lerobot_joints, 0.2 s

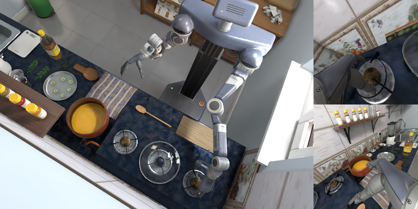R joints 74 32 -43 140 24 -97 75, 427 -337 334, 70 31 -64, 45 -89 6, 96, tips 15 -12 123, 21 106 124, 4 106 125, -13 107 122, -28 104 102. L joints -3 76 70 31 -48 -52 -17, 758 306 147, 5 -11 -99, -98 -22 -2, 93, tips 15 3 126, 21 -106 123, 5 -104 124, -10 -40 65, -22 -39 59. Torso joints 658. Base. Camera 895 3 1386, -34 -11 -93, -48 87 7
{"right_j1.pos": 73.9, "right_j2.pos": 31.8, "right_j3.pos": -42.5, "right_j4.pos": 139.7, "right_j5.pos": 24.3, "right_j6.pos": -96.6, "right_j7.pos": 74.9, "right_grip.pos": 100, "right_thumb_x.pos": 14.9, "right_thumb_y.pos": -12.0, "right_thumb_z.pos": 123.1, "right_index_x.pos": 21.1, "right_index_y.pos": 105.7, "right_index_z.pos": 124.2, "right_middle_x.pos": 3.9, "right_middle_y.pos": 106.3, "right_middle_z.pos": 125.3, "right_ring_x.pos": -12.6, "right_ring_y.pos": 106.7, "right_ring_z.pos": 121.6, "right_little_x.pos": -28.2, "right_little_y.pos": 104.4, "right_little_z.pos": 102.2, "left_j1.pos": -3.2, "left_j2.pos": 75.5, "left_j3.pos": 70.0, "left_j4.pos": 30.5, "left_j5.pos": -48.5, "left_j6.pos": -51.6, "left_j7.pos": -16.7, "left_grip.pos": 97, "left_thumb_x.pos": 15.4, "left_thumb_y.pos": 2.8, "left_thumb_z.pos": 125.6, "left_index_x.pos": 21.1, "left_index_y.pos": -106.3, "left_index_z.pos": 123.1, "left_middle_x.pos": 5.0, "left_middle_y.pos": -104.0, "left_middle_z.pos": 123.7, "left_ring_x.pos": -9.6, "left_ring_y.pos": -40.2, "left_ring_z.pos": 64.6, "left_little_x.pos": -21.6, "left_little_y.pos": -39.1, "left_little_z.pos": 59.0, "t1.pos": 657.8, "forward.pos": 0.0, "left.pos": 0.0, "turn_left.pos": 0.0}

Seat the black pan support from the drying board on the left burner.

{"right_j1.pos": 74.0, "right_j2.pos": 31.7, "right_j3.pos": -42.5, "right_j4.pos": 139.7, "right_j5.pos": 24.3, "right_j6.pos": -96.5, "right_j7.pos": 74.9, "right_grip.pos": 100, "right_thumb_x.pos": 14.9, "right_thumb_y.pos": -12.0, "right_thumb_z.pos": 123.1, "right_index_x.pos": 21.1, "right_index_y.pos": 105.6, "right_index_z.pos": 124.2, "right_middle_x.pos": 3.9, "right_middle_y.pos": 106.3, "right_middle_z.pos": 125.3, "right_ring_x.pos": -12.6, "right_ring_y.pos": 106.7, "right_ring_z.pos": 121.6, "right_little_x.pos": -28.2, "right_little_y.pos": 104.3, "right_little_z.pos": 102.2, "left_j1.pos": -4.1, "left_j2.pos": 73.6, "left_j3.pos": 69.7, "left_j4.pos": 31.1, "left_j5.pos": -47.9, "left_j6.pos": -49.6, "left_j7.pos": -17.0, "left_grip.pos": 100, "left_thumb_x.pos": 17.7, "left_thumb_y.pos": 34.3, "left_thumb_z.pos": 111.1, "left_index_x.pos": 22.8, "left_index_y.pos": -123.4, "left_index_z.pos": 115.2, "left_middle_x.pos": 3.8, "left_middle_y.pos": -121.2, "left_middle_z.pos": 119.2, "left_ring_x.pos": -9.6, "left_ring_y.pos": -40.2, "left_ring_z.pos": 64.9, "left_little_x.pos": -21.5, "left_little_y.pos": -39.1, "left_little_z.pos": 58.9, "t1.pos": 657.9, "forward.pos": 0.0, "left.pos": 0.0, "turn_left.pos": 0.0}
